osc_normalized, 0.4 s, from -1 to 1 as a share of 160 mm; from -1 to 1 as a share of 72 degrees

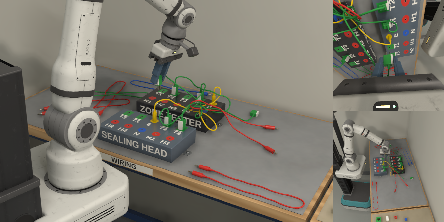R 436 70 189, -13 28 -95, -99 -13 9, 24. Base. Camera -632 -1001 805, 65 63 -43, 70 -71 2

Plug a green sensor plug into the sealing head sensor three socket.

[-0.197, 0.423, -0.188, 0.191, -0.019, 0.062, 0.99, 0.000, 0.000, 0.000]
